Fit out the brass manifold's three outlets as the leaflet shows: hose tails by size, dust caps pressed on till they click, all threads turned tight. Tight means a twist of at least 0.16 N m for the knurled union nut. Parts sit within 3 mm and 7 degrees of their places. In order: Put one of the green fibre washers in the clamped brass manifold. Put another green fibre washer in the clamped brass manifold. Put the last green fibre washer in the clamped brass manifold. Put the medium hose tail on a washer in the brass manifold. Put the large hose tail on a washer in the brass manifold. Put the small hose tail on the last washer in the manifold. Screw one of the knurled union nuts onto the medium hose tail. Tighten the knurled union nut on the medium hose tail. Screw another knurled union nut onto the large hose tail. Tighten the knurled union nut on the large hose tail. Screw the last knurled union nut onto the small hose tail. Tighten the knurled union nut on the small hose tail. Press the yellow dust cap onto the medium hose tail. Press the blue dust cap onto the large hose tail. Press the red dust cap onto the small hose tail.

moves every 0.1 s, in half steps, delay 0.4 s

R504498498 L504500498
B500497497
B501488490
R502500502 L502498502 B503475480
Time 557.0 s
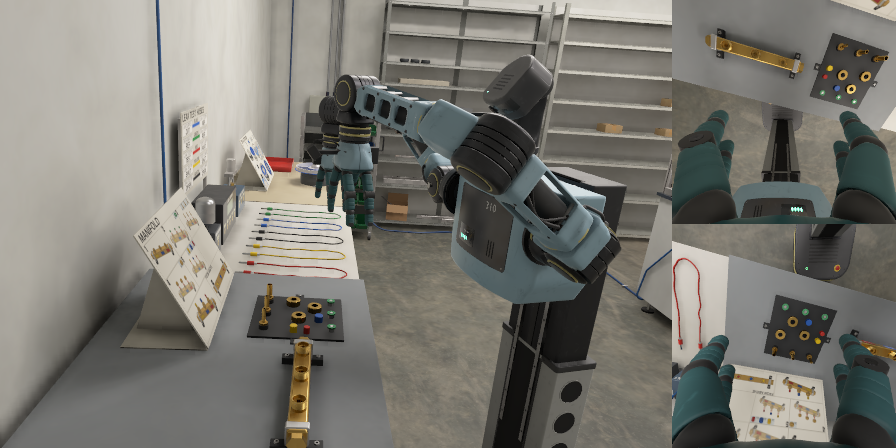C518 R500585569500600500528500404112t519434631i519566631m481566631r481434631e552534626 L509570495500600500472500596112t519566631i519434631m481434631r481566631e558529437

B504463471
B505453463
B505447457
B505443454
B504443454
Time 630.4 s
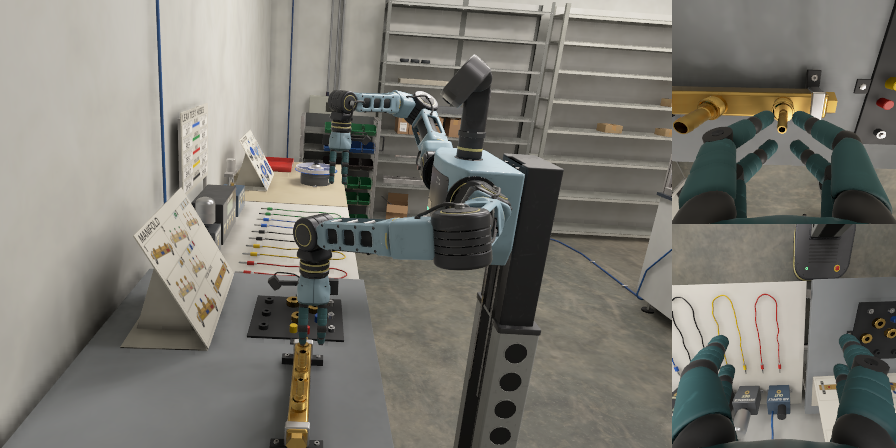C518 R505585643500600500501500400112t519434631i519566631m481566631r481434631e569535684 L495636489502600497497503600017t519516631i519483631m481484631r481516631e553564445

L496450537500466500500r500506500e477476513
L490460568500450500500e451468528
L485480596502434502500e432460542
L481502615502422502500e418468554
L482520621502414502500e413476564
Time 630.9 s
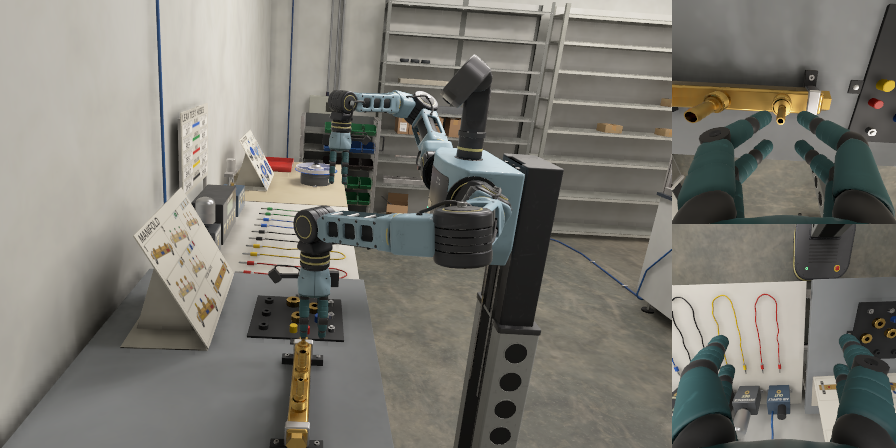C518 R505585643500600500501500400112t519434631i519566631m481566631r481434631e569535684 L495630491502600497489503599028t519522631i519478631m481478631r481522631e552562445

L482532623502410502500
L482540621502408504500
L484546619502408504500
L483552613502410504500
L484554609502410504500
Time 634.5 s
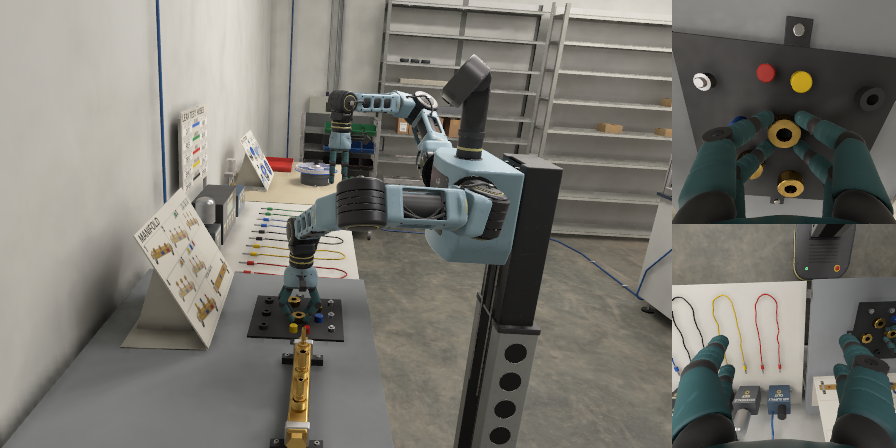C518 R505585644500600500501500400112t519434631i519566631m481566631r481434631e569535685 L485654545500600500401500489018t519517631i519483631m481484632r481517631e515564484

Li500512495m500513495
Lr500487495
hold
hold
L502488498
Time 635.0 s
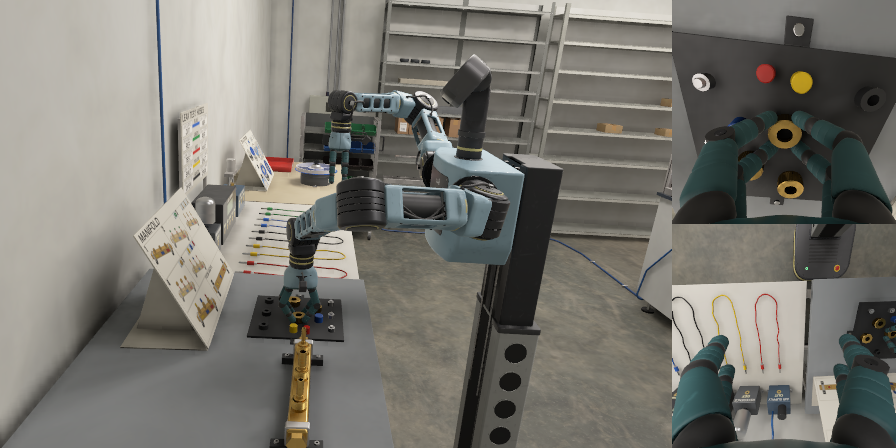C518 R505585644501600500501500400112t519434631i519566631m481566631r481434631e569535684 L485654545500600500401500489013t519515630i519486630m481487630r481515631e515564484

L504476496500498502500
L502458486500490502500
L503444470500476500500
L503432441500460500500i500512495m500512495r500486494
L504428417500444500500t499492497i500514494m500514494r500484494
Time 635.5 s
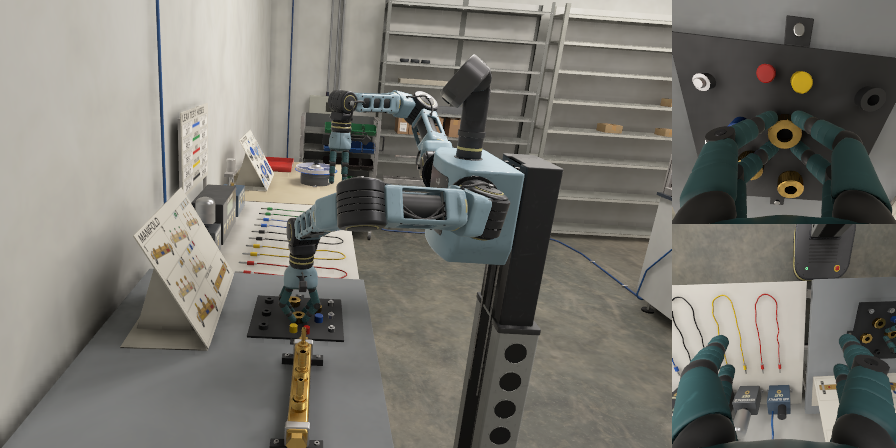C518 R505585644500600500501500400112t519434631i519566631m481566631r481434631e569535685 L485653545500600500401500489013t519515630i519486630m481487630r481515631e515563483

L506430395500432500500t499491496i500516493m500516493r500483492
L506434382500422498500t499490496i500517493m500517492r500482492e567468416
L508440374500418498500
L507444372500414498500
L507450370500414498500
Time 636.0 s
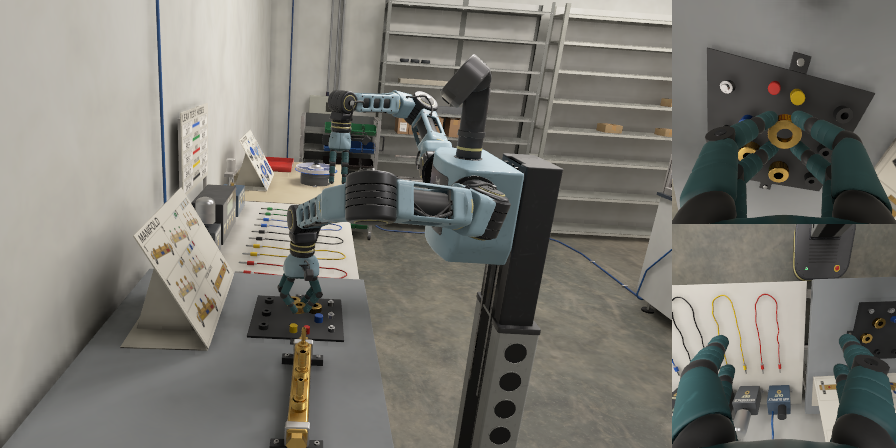C518 R505585644501600500501500400112t519434631i519566631m481566631r481434631e569535685 L485641535499600500406499466013t519515630i519486630m481487630r481515630e522557471

L509456370500414498500
L509460366500414498500e583524436
L509462366498414498500e578534445
L506464364498414498500e575534453
L506468364498414498500e572528461
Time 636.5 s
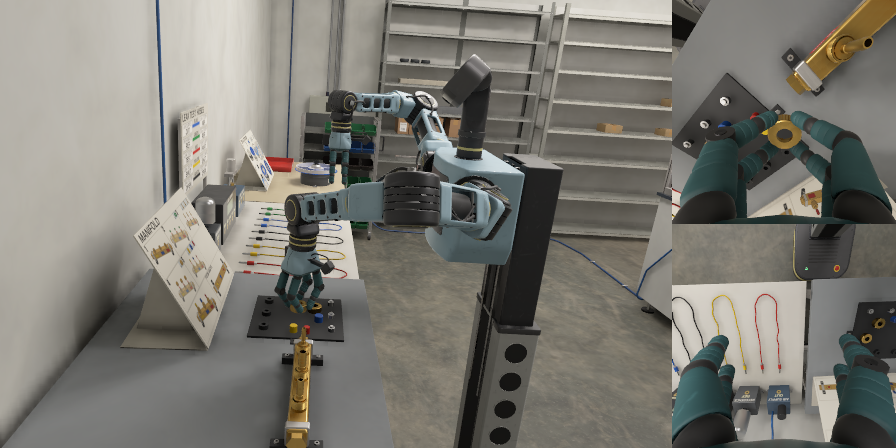C518 R505585644501600500501500400112t519434631i519566631m481566631r481434631e569535685 L486630510499600501441500419012t519514629i519486630m481487630r481514630e539554454

L506472362498414498500e563524471
L508476362500414498500e556522477
L508482362500414498500
L508486362498414500500
L507494366498414500500
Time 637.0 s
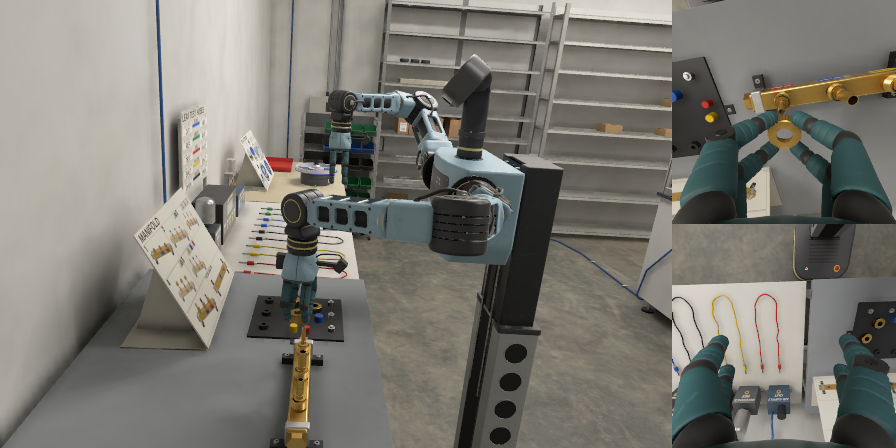C518 R505585643501600500501500400112t519434631i519566631m481566631r481434631e569535685 L487622483499600501497501400012t519514629i519486630m481487630r481514630e556561444

L507500372498414498500
L505508391498418498500
L506514409498426498500
L505516435498440500500
L505514457498454500500
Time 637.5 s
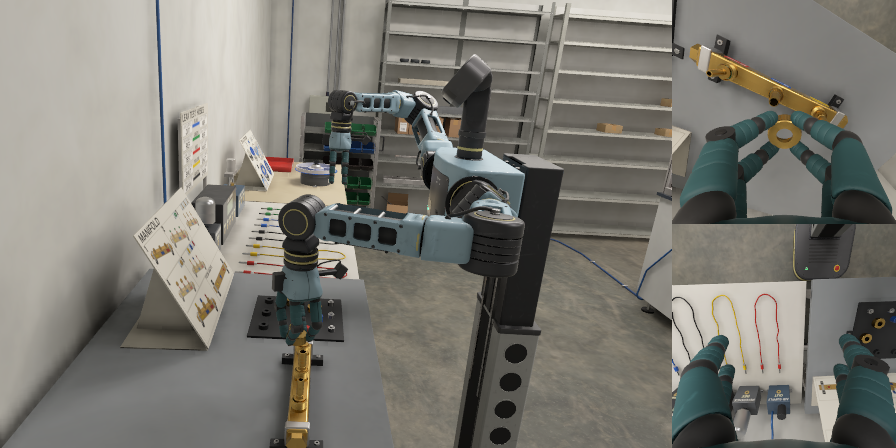C518 R505585643500600500501500400112t519434631i519566631m481566631r481434631e569535684 L488619455499600501555501416012t519514629i519486630m481487630r481514630e565565441

L503508477498472500500
hold
hold
hold
hold
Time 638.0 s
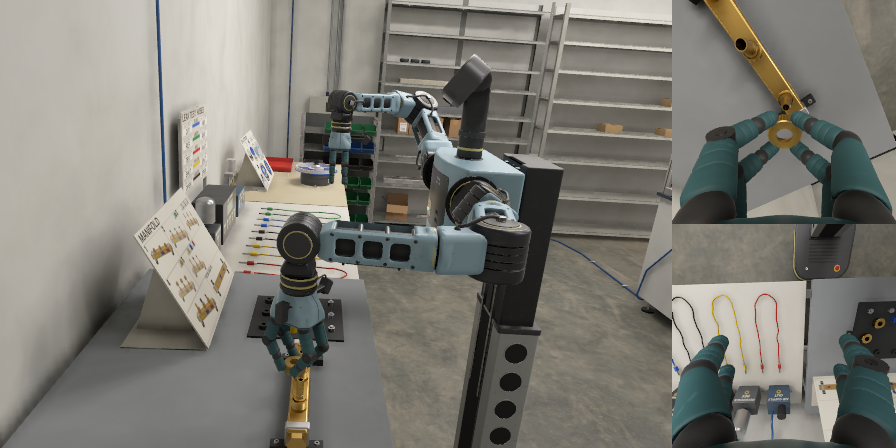C518 R505585643500600500501500400112t519434631i519566631m481566631r481434631e569535684 L489622439500600501586500449012t519514629i519486630m481487630r481514630e566567441

hold
L502498504
hold
hold
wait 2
L507504509
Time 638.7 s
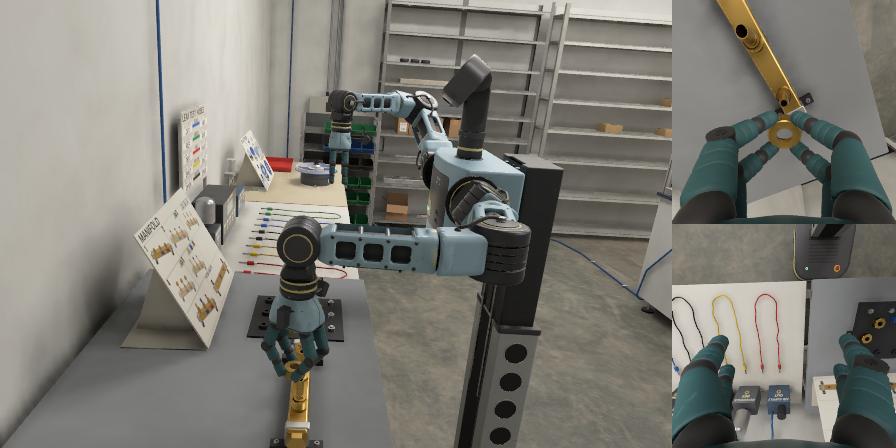C518 R505585643500600500501500400112t519434631i519566631m481566631r481434631e569535684 L489622439500600500588500452012t519514629i519486630m481487630r481514630e566567441

L510512515i501517493m501516493r501483493
L515520522
L515526526
L515530522
L510532517
L507530509
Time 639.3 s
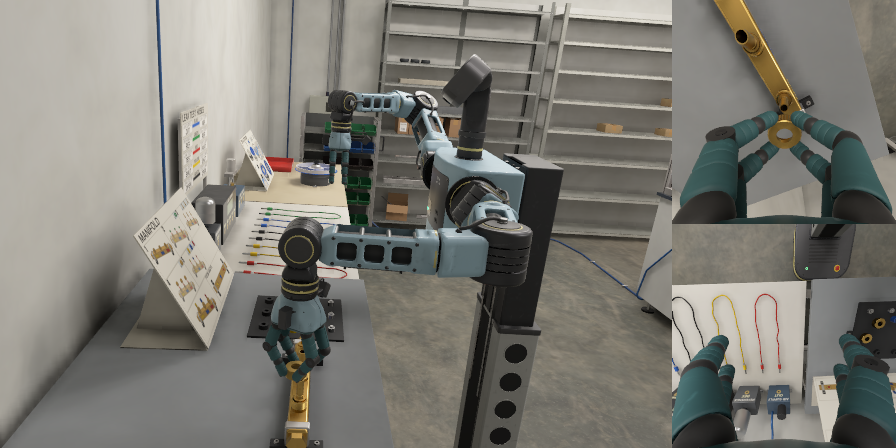C518 R505585643501600500501500400112t519434631i519566631m481566631r481434631e569535684 L490624441500600500588500452012t519514629i519486630m481487630r481514630e567567441

L505530505
L502530502i501517493m501516493r501483493
L502530502i501517492m501516493r501483492
L502530500t499493498i501514494m501513495r501486494
L502526500t499494498i501513495m501511496r501488495
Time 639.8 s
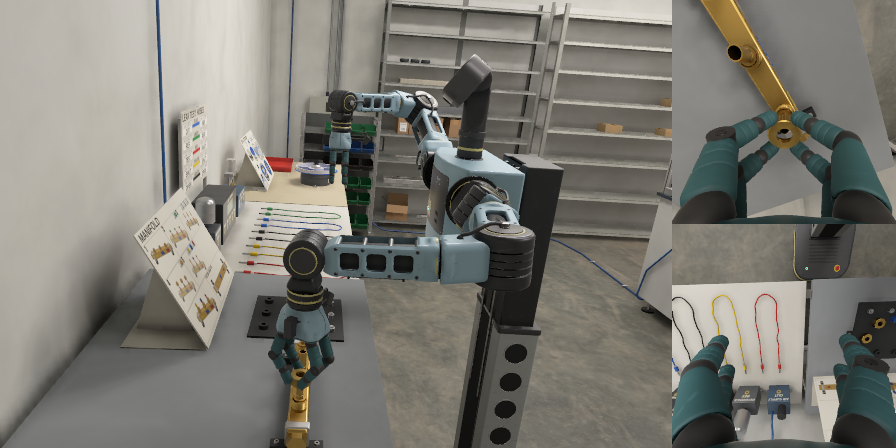C518 R505585643500600500501500400112t519434631i519566631m481566631r481434631e569535684 L492631444500600500588500452012t519514629i519486630m481487630r481514630e568569440

L502522500t499495498i501512495m501511496r501488495
L502518502i501511496m501511496r501488496
L502514502t499494498i501512496m501511496r501488496
L502510502i501511495m501511496r501488495
Li501513495m501512495r501487495
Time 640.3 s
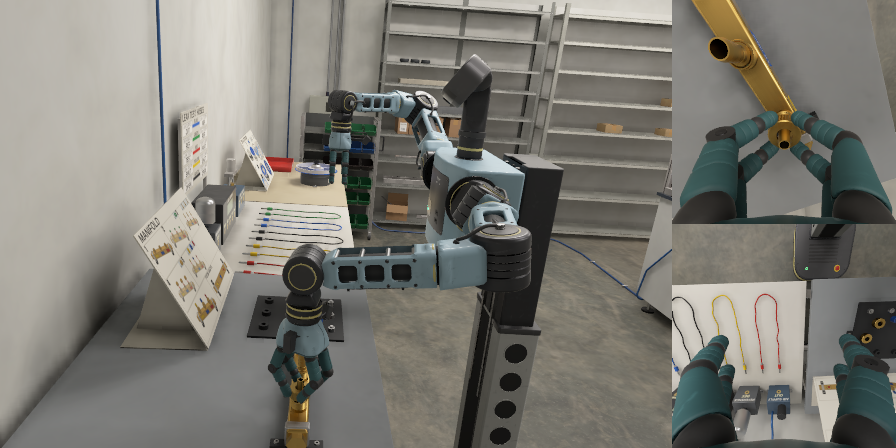C518 R505585643500600500501500400112t519434631i519566631m481566631r481434631e569535684 L492637444500600500588500452013t519515630i519486630m481487631r481514630e567569440

Lt499493498i501513495m501512495r501487495
Lt499492497i501514494m501514494r501485494
Lt499491497i501516493m501516493r501483493
Lt499490496i501517492m501516493r501482492
Li501517492m501516493r501482492
L502502502500524500500i501517492m501516492r501483492
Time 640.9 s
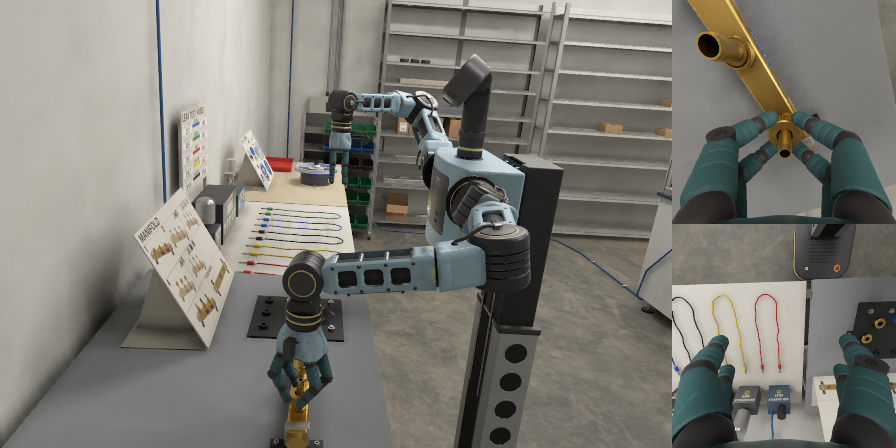C518 R505585643500600500501500400112t519434631i519566631m481566631r481434631e569535684 L492639444500600500588500452012t519514630i519486630m481487630r481514630e567569441

L502502502500568500500i501517493m501516493r501483493
L502502502500610500500i501517493m501516493r501483493
L504502502500636500500i501516492m501516493r501483492
L502502500498646500500i501516492m501516493r501483492
L502502500498648500500i501517492m501516493r501483492
L502502500498648500500i501516493m501516493r501483492
L502502500500648500500i501517493m501516493r501483492
L502502500500648500500i501517493m501516493r501483492
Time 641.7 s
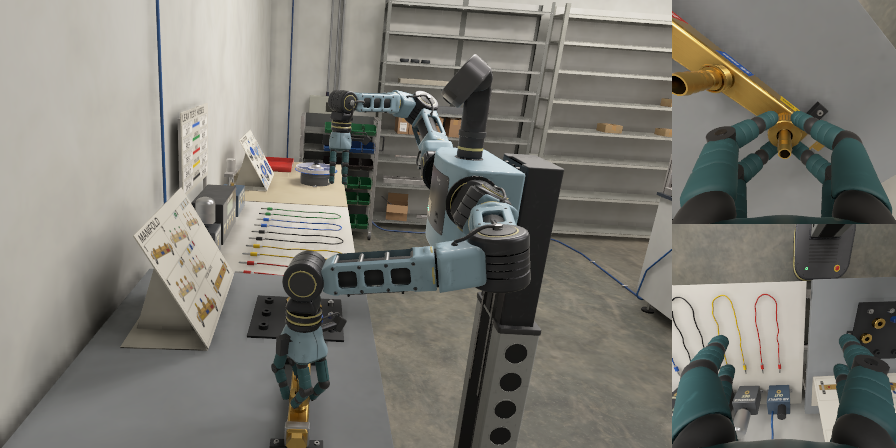C518 R505585643500600500501500400112t519434631i519566631m481566631r481434631e569535684 L492639444500600500547500411012t519514630i519487630m481487630r481514630e567570441

L502502500500648500500i501517493m501516494r501483493
L502500500498648500500i501517493m501516494r501483493
L502500500498648500500i501517493m501516493r501483493
L502502502498648500500i501517493m502516493r501483493
L502502502498648500500i501517493m502516493r501483493
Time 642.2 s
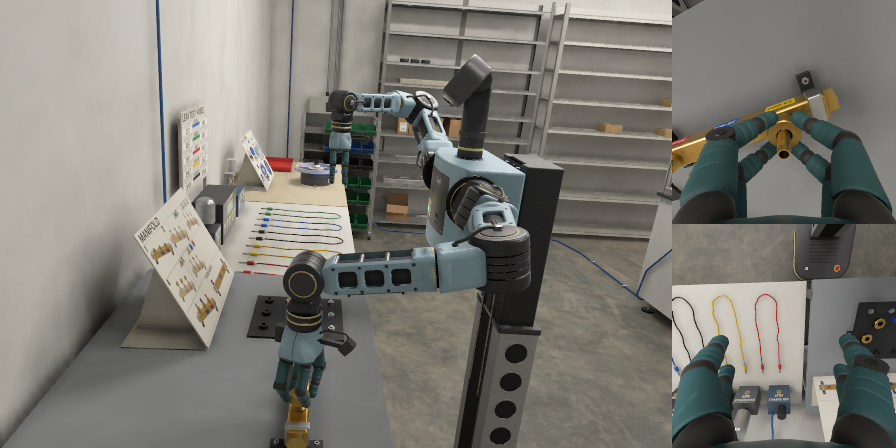C518 R505585643500600500501500400112t519434631i519566631m481566631r481434631e569535684 L492639444500600500447500415012t519514630i519486630m481487630r481514630e567570441

L502502502500648502500i502517493m502516493r502483493
L502500502500648502500i502517493m502516493r502483493
L502500502500648500500i502517493m502516493r502483493
L502500502498648500500i502517493m502516493r502483493
L502502502498648500500i502517493m502516493r502483493e498496500
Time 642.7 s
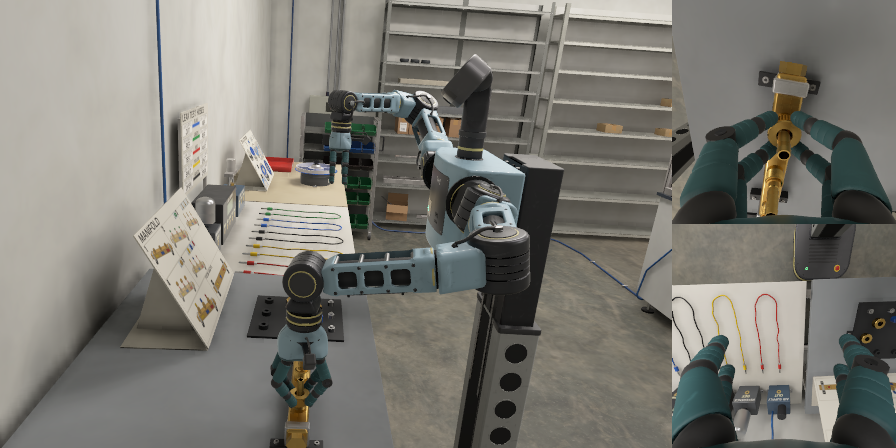C518 R505585643500600500501500400112t519434631i519566631m481566631r481434631e569535684 L492639444500600500400500503012t519514630i519486630m481487630r481514630e567570440

L502502502500648502500i502517492m502516492r502483492
L502500502500648502500i502517492m502516492r502483492
L502500502500648500500i502517493m502516493r502483493
L502500504500648500500i502517492m502516493r502483492
L502500504500648500500i502517492m502516493r502483492
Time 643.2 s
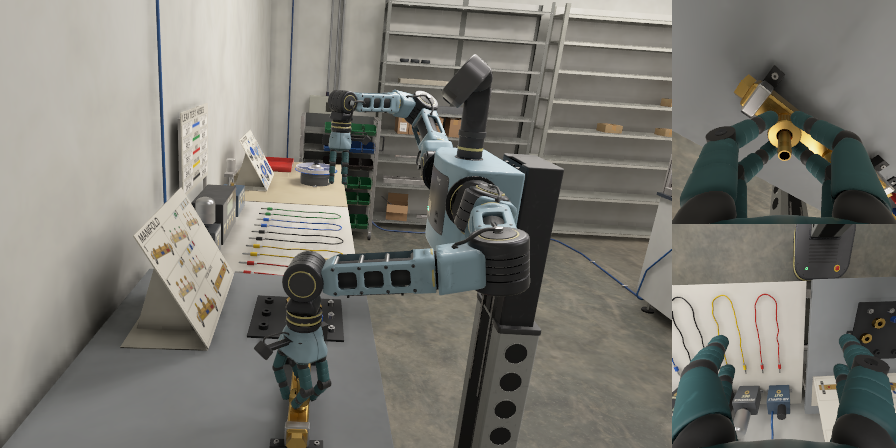C518 R505585643500600500501500400112t519434631i519566631m481566631r481434631e569534684 L492639444500600500453500588012t519514630i519486630m481487630r481514630e567570440

L502500504500648500500t499491497i502517493m502516493r502483493
L502500504500646500500i502517493m502516493r502483493
L502500504500622500500t500496499i501509497m501508497r501491497
L502500504500580500500t500500499i500500499m500501500r500500499
L502500504500536500500t500502500i500498500m500498500r500502500
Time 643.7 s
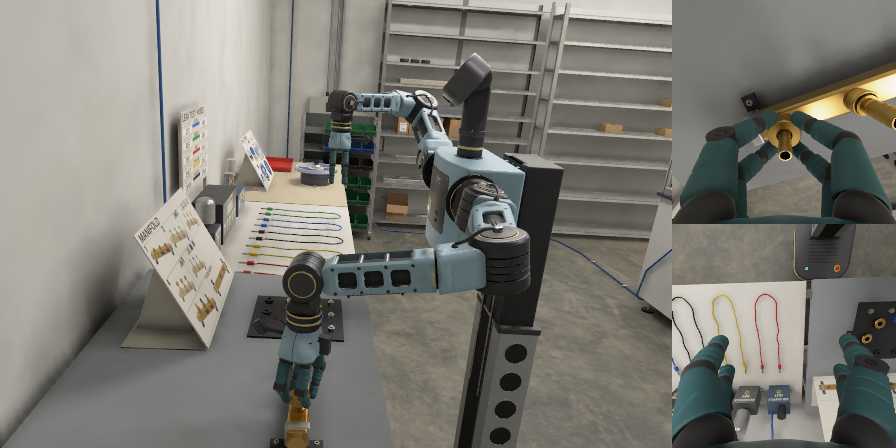C518 R505585643501600500501500400112t519434631i519566631m481566631r481434631e569534685 L492639444500600500553500585012t519514630i519486630m481487630r481514630e567570440

L502502504500506500500t500504500i500497500m500496500r500504500
L502500502500468500500t500505500i500497500m500496500r500504500
L502500502500424500500
L502498502500384500500t500501500i500498500
L502498502500362500500
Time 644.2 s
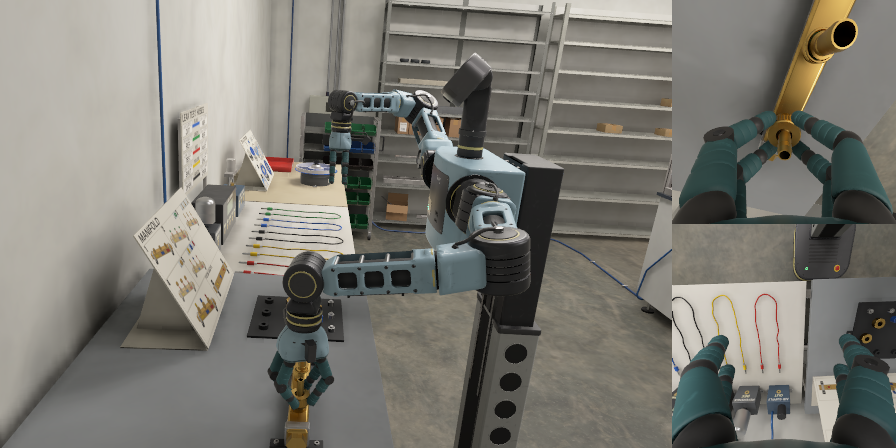C518 R505585643500600500501500400112t519434631i519566631m481566631r481434631e569534685 L492639444500600500594500535016t519516630i519483630m481485631r481516630e567571440

L502498502500356500500e500500498
L502498502500354502500
Re498500498 L502500502500354502500e498492500
L502500500500354502500
L502498500500354500500
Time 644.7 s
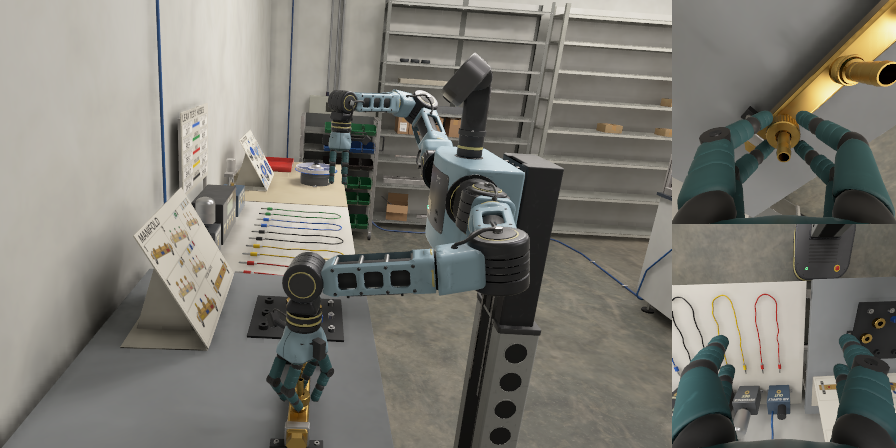C518 R505585643500600500501500400112t519434631i519566631m481566631r481434631e569534685 L492639444500600500555500584023t519519630i519480631m481481631r481519630e567571441

L504498500502354500500
L502498502502354500500m500499500r500501500
L502498502500354500500t499501501i500499500m500497500r500502500
L502498502500354500500t499502501i500498500
L502498502500354500500t500502501r500502501
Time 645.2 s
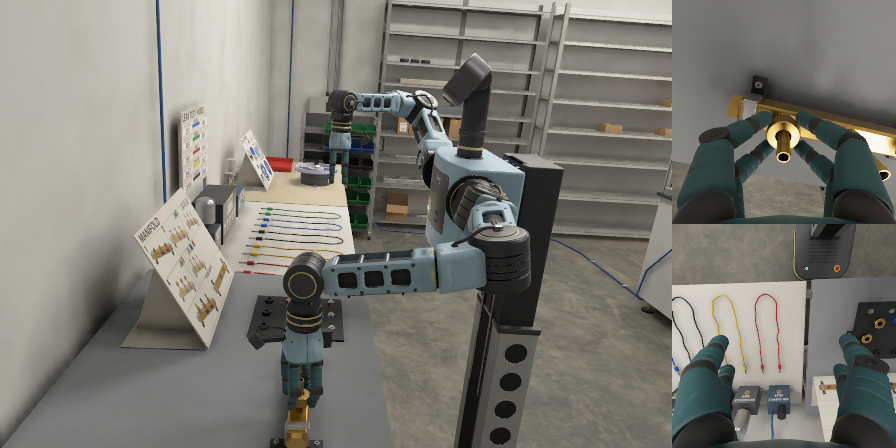C518 R505585643500600500501500400112t519434631i519566631m481566631r481434631e569534685 L492640444500600500456500590023t519519630i519480631m481481631r481520630e567570440

L502500502500354500500
L502498500500354500500t500502500m500499500
L502500500500354500500t500501500
L502498500500354500500
L502498502502354500500
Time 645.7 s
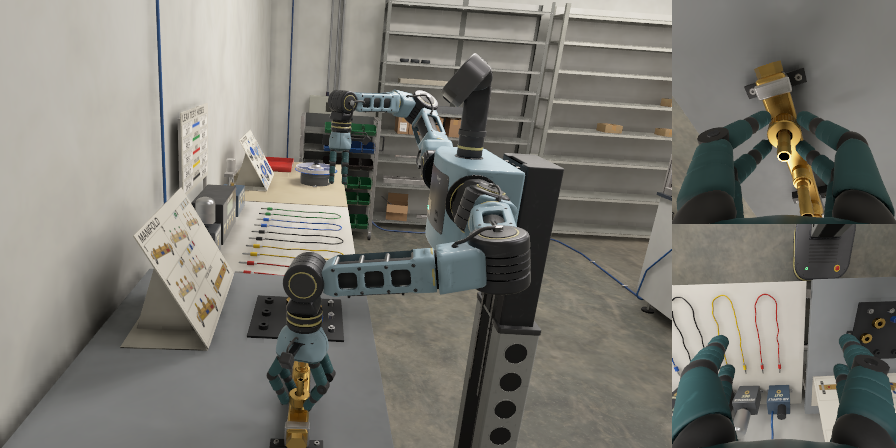C518 R505585643500600500501500400112t519434631i519566631m481566631r481434631e569534685 L492639444500600500400500507026t519521631i519478631m481478631r481522631e567570440

L502498502502354500500
L502498502500354500500
L502500502500354500500
L500498502500354500500t500498500i500503500m500503499r500496499
L502500500500354500500t500494499i500509498m500510498r500490497
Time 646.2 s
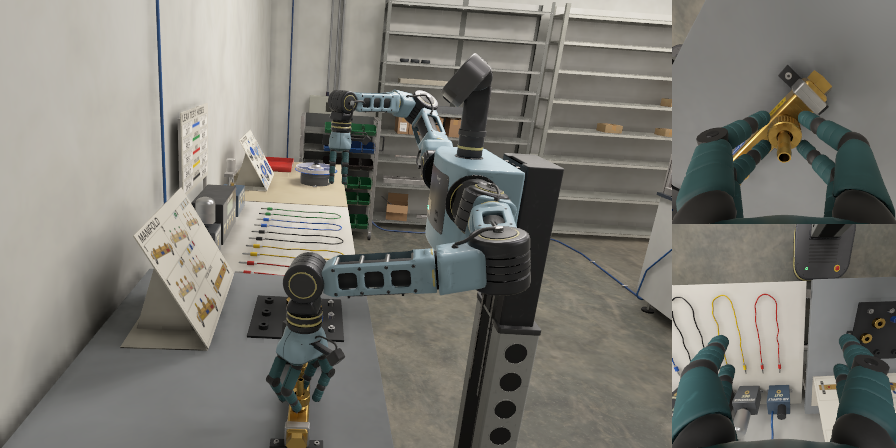C518 R505585643500600500501500400112t519434631i519566631m481566631r481434631e569534685 L492639444500600500443500418028t519522631i519478631m481478631r481522631e567570440

Re498500498 L502498500502354500500t500496500i500504500m500504500r500495500e498494500
L502498500502354500500t500496501i500503501m500503501r500502501
L502498502500380502500t500497501i500502501m500497501
L504498502500424500500t499500500i500499500m500500501r500499500
Lt500496498i500506498m500508498r500491498
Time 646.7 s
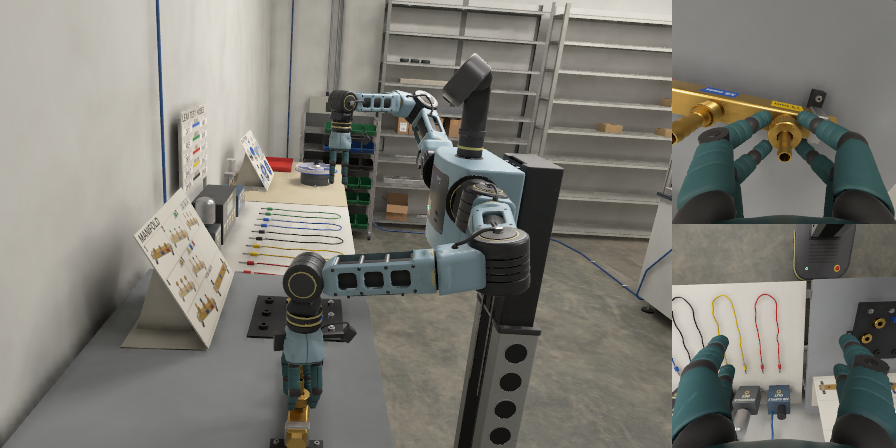C518 R505585643500600500501500400112t519434631i519566631m481566631r481434631e569534685 L492640444500600500543500409020t519519630i519483630m481483630r481518630e567571440

L502498500500490500500t500492496i500513494m500516494r500483494
Lt500491496i500515494m500517493r500483493
Lr500485494
L502498502500508500500t500496499i500509497m500512496r500489496
L502498502500546500500
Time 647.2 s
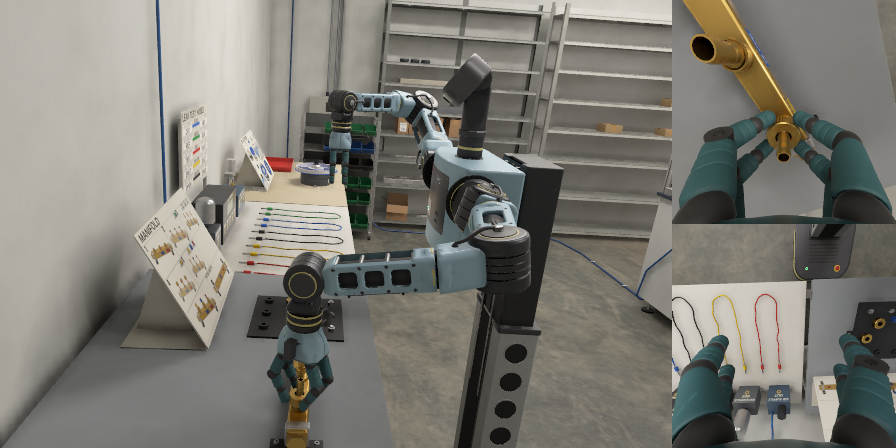C518 R505585643500600500501500400112t519434631i519566631m481566631r481434631e569534685 L492640444500600500588500453014t518515630i519485630m481483631r481517631e567570440

L502498502500590500500
L502498502500626500500
L502498502500642500500t499494497i500511495m500513494r500487494
L502498502500646500500t499493497i500513494m500515493r500485493
L502498502500648500500t499492496i500515493m500517492r500483492
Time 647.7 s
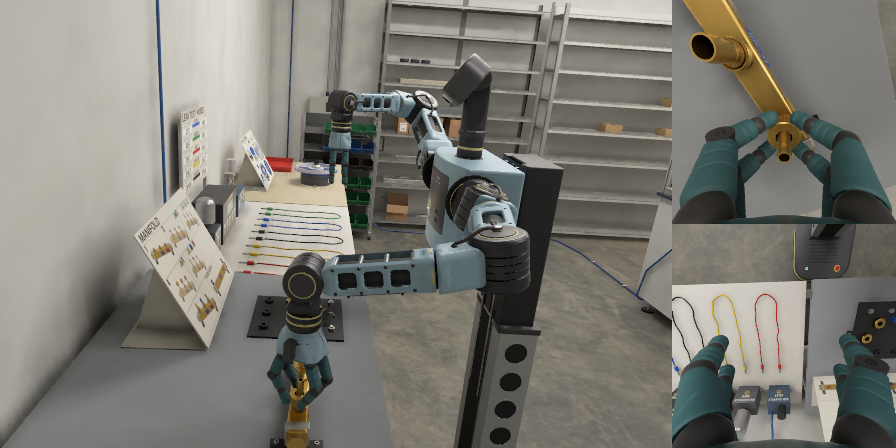C518 R505585643500600500501500400112t519434631i519566631m481566631r481434631e569534685 L492640444500600500582500443011t519514630i519486630m481484631r481516630e567570440

L502498502498646502500r500483493
L502496502498646502500t500492497i500514494m500516493
L502496502498646502500
L502496502498648500500
L502498502498648500500
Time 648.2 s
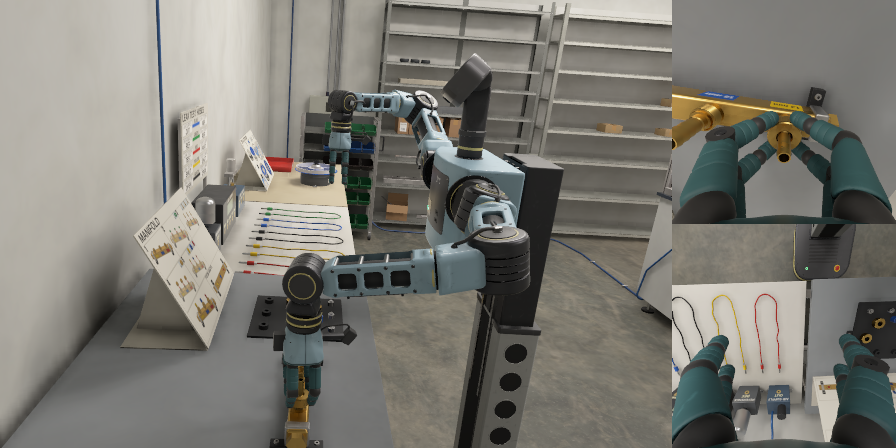C518 R505585643500600500501500400112t519434631i519566631m481566631r481434631e569534685 L492640444500600500497500400010t519513629i519487629m481485630r481515630e567570440

L502498502498648500500
Re498500498 L502496502500646500500e496492500
L502496502500646500500
L502496502500646500500
L502498504498648500500
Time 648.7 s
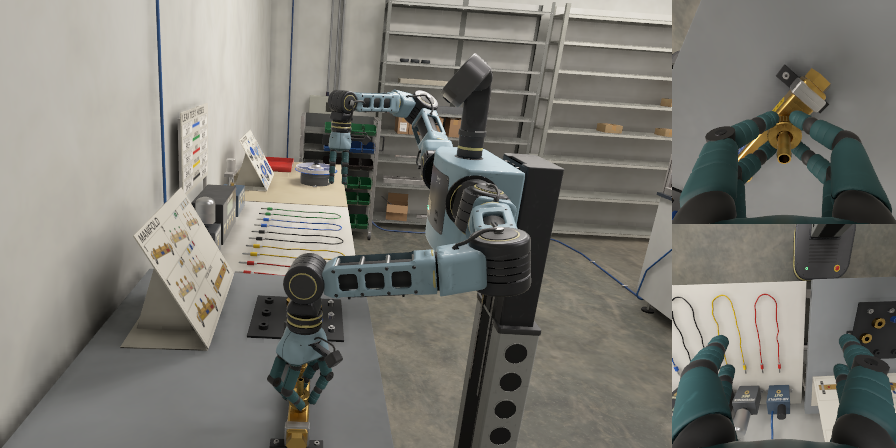C518 R505585643500600500501500400112t519434631i519566631m481566631r481434631e569534685 L492640444500600500412500453010t520513629i519487629m481486630r481515630e567571440

L502496504498648500500
L502496504498646502500
L502496504500646500500
L502496504500646500500
L502496504500648500500
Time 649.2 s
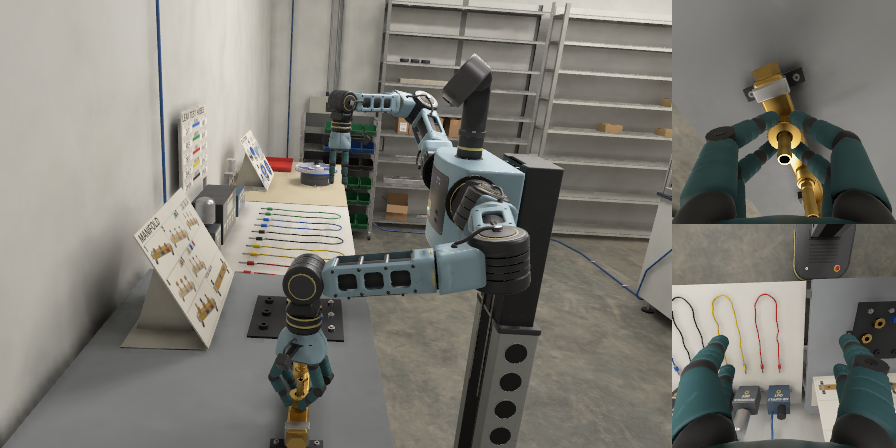C518 R505585643501600500501500400112t519434631i519566631m481566631r481434631e569535685 L492640443500600500415500552010t520513629i519487629m481486630r481515630e567570440

L502496504500648500500
L502496504500646500500
L504498504500646500500
L504496504500646500500
L504496504500640500500
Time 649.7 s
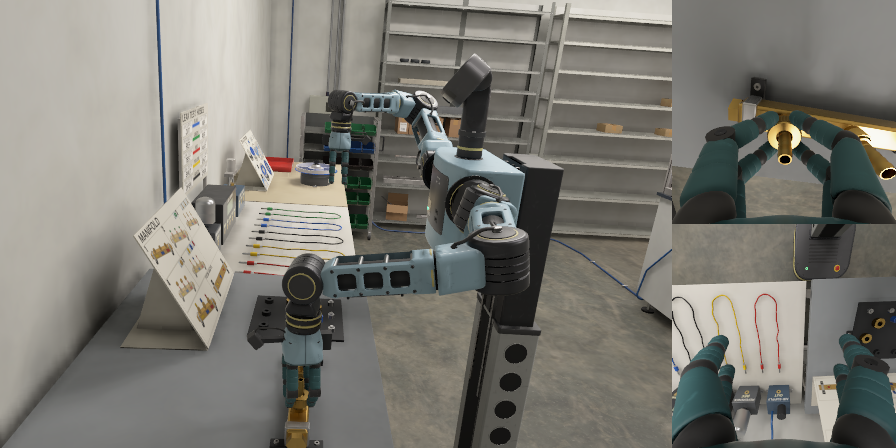C518 R505585643501600500501500400112t519434631i519566631m481566631r481434631e569535685 L492640444500600500502500600010t520513629i519487629m481486630r481515630e567570440

L504496502500602500500t499497499i500509497m500510496r500489496
L504496502500558500500t499504501i500499500m500500499r500500499
L504496502500518500500t499509502i500492501m500493501r500507501
L504498502500490500500t499509502i500491501m500493501r500508501
L502498502500446500500t499507501i500492501m500493501r500507501
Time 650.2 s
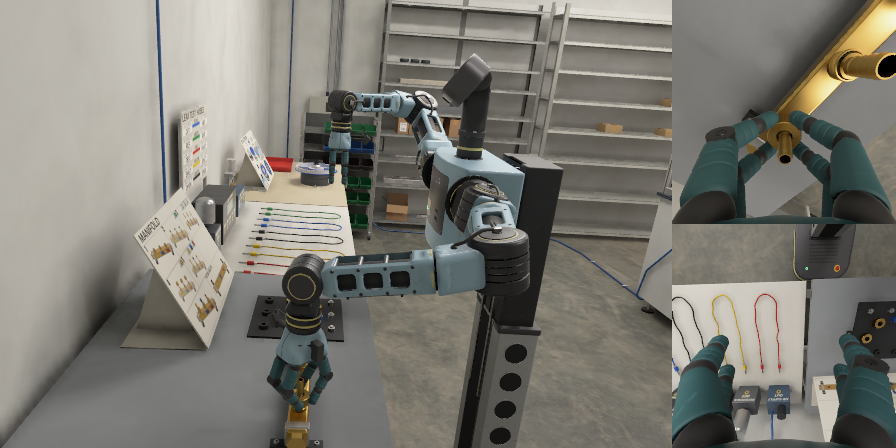C518 R505585643501600500501500400112t519434631i519566631m481566631r481434631e569535685 L492640444500600500587500550010t520513629i519487630m481485630r481515630e567571440

L500500502500402500500t500503500m500496500r500503500
Re498500498 L500498500500370500500i500499500m500499500r500501500e496494500
L502498500500358500500t500499500
L502498500500356502500
L504498502500356500500
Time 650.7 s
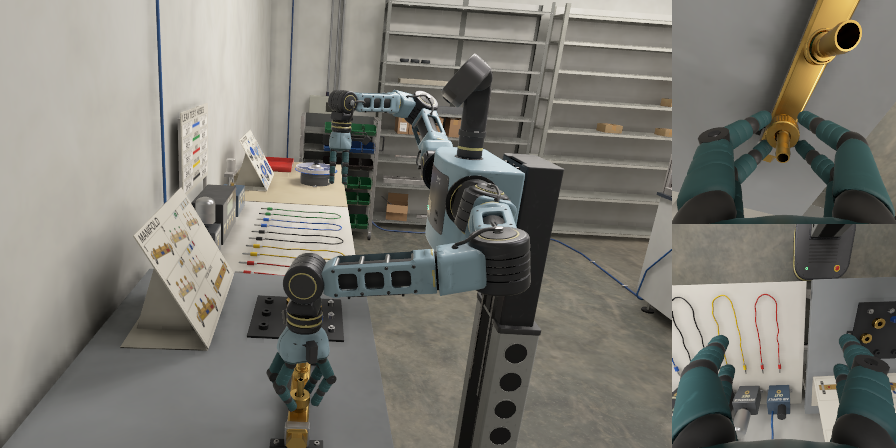C518 R505585643500600500501500400112t519434631i519566631m481566631r481434631e569535685 L492640444500600500587500550029t518523631i519477631m481477631r481522631e567571441

L502498502500354500500
L502498502500354500500
L502500502500354500500
L502500502500354500500
L502500502500354500500
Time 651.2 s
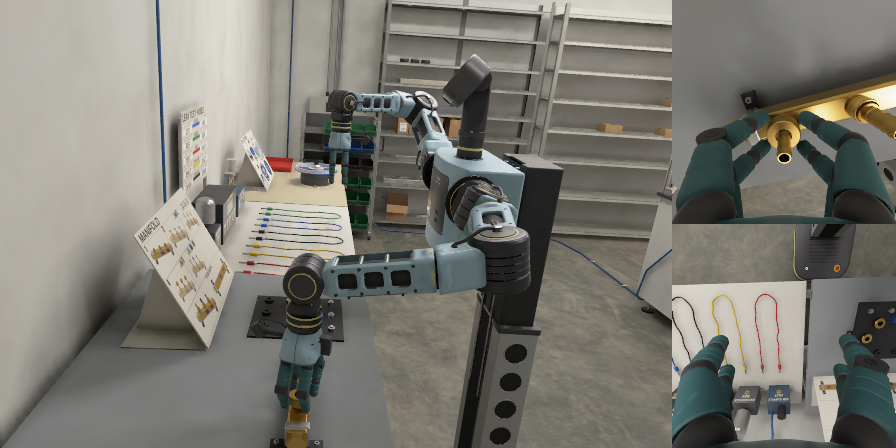C518 R505585643500600500501500400112t519434631i519566631m481566631r481434631e569535685 L492640444500600500505500600029t518522631i519477631m481477631r481523631e567570440

L502498500500354500500
L502498500500354500500
L502498500500354500500
L502498502500356500500
L502498502500356500500e498494500
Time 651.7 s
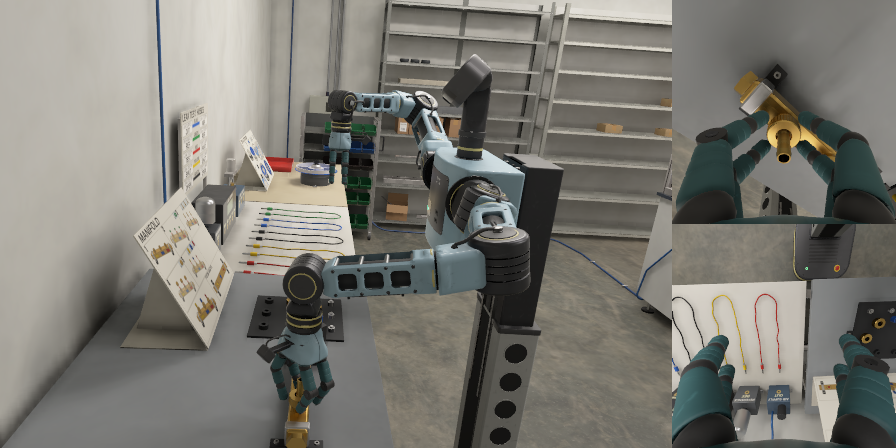C518 R505585643500600500501500400112t519434631i519566631m481566631r481434631e569535685 L492640444500600500416500555029t518522631i519477631m481477631r481523631e567571440

L502498502500354500500
L502498502500354500500
L502500502500354500500
L500498502500354500500
L502498500502354500500
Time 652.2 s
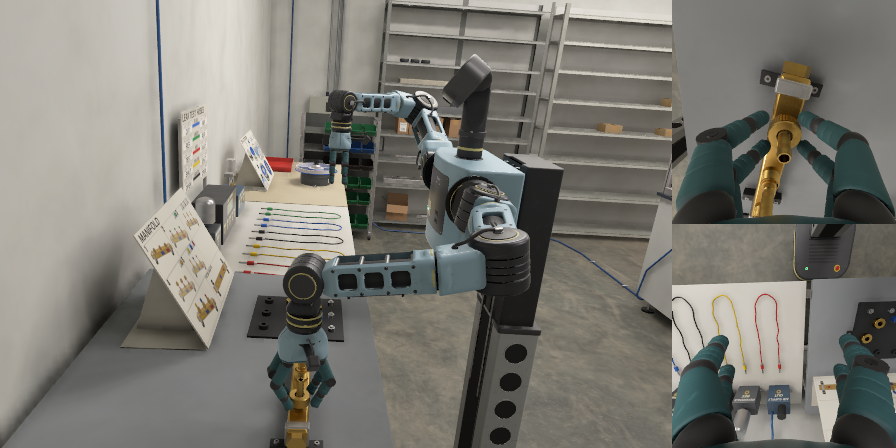C518 R505585643500600500501500400112t519434631i519566631m481566631r481434631e569534685 L492640444500600500410500456029t518522631i519477631m481477631r481523631e567570440

L502498500502354500500
L502498500500356502500t500496499i500506499m500506499r500494499
L502500502500356500500t500495500i500504500m500505500r500496500
L502498502500354500500i500504500m500505500r500496500
L502498502502362500500t500496500i500504500m500504500r500496500
